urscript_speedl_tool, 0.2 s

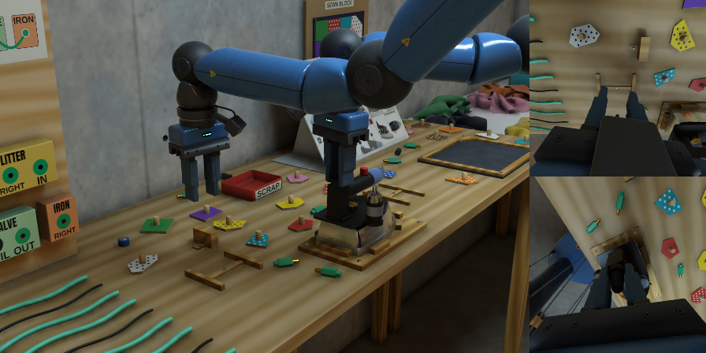R 127 380 1092, 0 100 0, -59 0 81, 24. L -118 394 1070, 0 100 0, 77 0 63, 33. Base. Camera 536, -1 33 95, 100 2 0

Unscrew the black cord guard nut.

speedl(in_tool([-0.001, 0.002, 0.000, -0.02, -0.01, -2.10]), a=5) # right
rq_move(217) # right
speedl(in_tool([0.000, 0.000, 0.000, 0.00, 0.00, 0.00]), a=5) # left
rq_move(166) # left
set_base([0.000, 0.000, 0.00])
